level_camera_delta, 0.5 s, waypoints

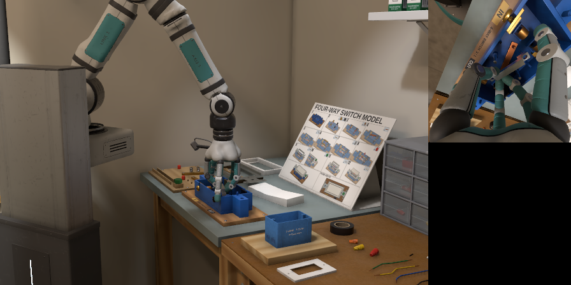R 26 465 1588, 1 100 4, 99 -1 12, 9, tips 0 -13 146, 89 -29 145, 7 10 145, -7 10 146, -89 -29 146. Base. Camera 521, 0 20 98, 100 1 0

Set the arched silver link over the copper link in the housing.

R500508499503501500491t500515491i500500500m498487493r504489494l500500500 B500500500
